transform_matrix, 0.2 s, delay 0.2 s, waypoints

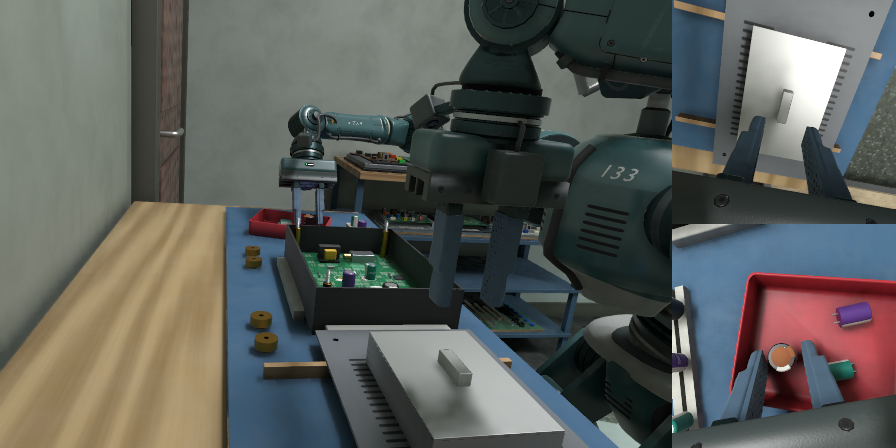R 482 -293 37, -2 51 -86, 100 1 -1, 32. L 455 302 136, 0 1 -100, -100 -1 0, 34. Base. Camera 648 643 272, -22 -94 -24, -97 20 10
right matrix: -0.003 1.000 -0.016 0.482 0.858 0.011 0.514 -0.293 0.514 -0.012 -0.857 0.037; gripper: 0.032
left matrix: 0.006 -1.000 -0.002 0.455 -1.000 -0.006 0.006 0.302 -0.006 0.002 -1.000 0.136; gripper: 0.034
base: 0.000 0.000 0.000

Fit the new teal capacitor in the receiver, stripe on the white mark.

right matrix: -0.011 1.000 -0.008 0.483 0.862 0.014 0.507 -0.293 0.508 -0.001 -0.862 0.043
left matrix: 0.006 -1.000 -0.003 0.455 -1.000 -0.006 -0.006 0.302 0.006 0.003 -1.000 0.136
base: -0.001 0.000 0.000
